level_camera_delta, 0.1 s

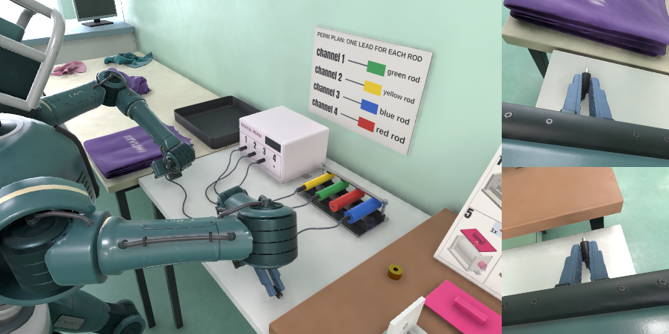R 49 638 530, 44 64 -63, -82 -1 -58, 12. L -288 638 1002, -45 64 63, 82 0 58, 12. Base. Camera 1481, 0 53 85, 100 1 0

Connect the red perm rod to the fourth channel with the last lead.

R500496502500500500488 L501496499500500500488 B500500500
